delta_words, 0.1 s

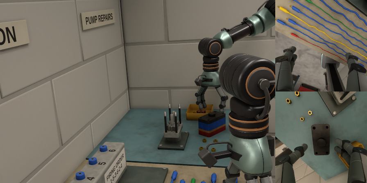R 257 418 1229, 0 100 0, -65 0 76, 72, tips 0 -45 145, 12 44 147, -12 44 146. L 158 358 487, 0 100 0, -18 0 98, 126, tips 0 75 145, 12 -74 147, -12 -74 147. Base. Camera 521, -2 26 97, 100 8 0

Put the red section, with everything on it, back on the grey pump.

R left 1 down 26 away 1 open 1t500499500i500500500m500500500 L right 0 B500500500
